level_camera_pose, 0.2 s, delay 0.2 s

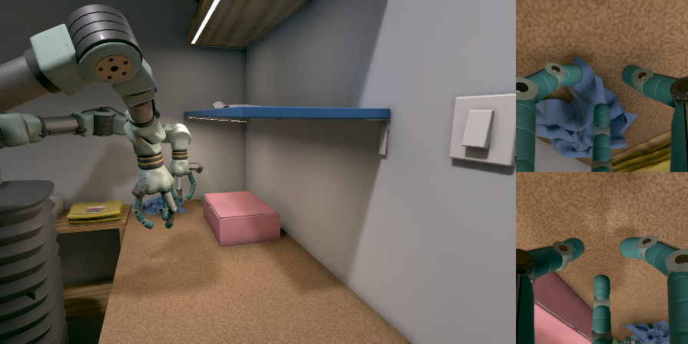R -250 270 803, 7 99 16, -82 -3 57, 39, tips 0 -28 147, 24 14 146, -24 14 146. L -299 314 1226, 0 100 0, 13 0 -99, 42, tips 0 29 147, 25 -14 147, -25 -15 147. Base. Camera 385, 0 17 99, 100 -1 0
R437567451507599516418497557039t500500500i500500500m500500500 L425579556500600500513500401042t500500500i500500500m500500500 B500500500

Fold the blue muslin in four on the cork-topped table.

L424582560500600500482500402043i499500500m501501500
